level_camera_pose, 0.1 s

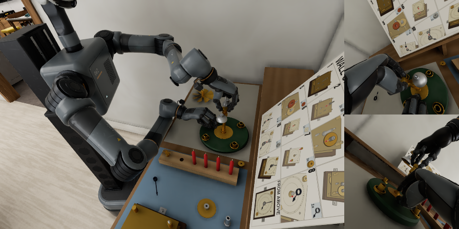R 97 588 566, 63 70 -33, 62 -71 -33, 12, tips 17 33 122, 25 61 124, 6 61 124, -13 40 67. L 139 469 538, 0 100 -1, -100 0 5, 14, tips 17 -30 123, 25 -60 125, 6 -61 125, -13 -40 60. Base. Camera 629, -9 66 75, 99 14 0
R524647392563570467562429467012t500500500i500500500m500500500r500500500 L535617385500600499400500505014t500500500i500500500m500500500r500500500 B500500500

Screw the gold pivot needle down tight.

R524648391563571467563429468025t498487502 L535617385500600499411500546000t501488497i500506498m500507497r500499498
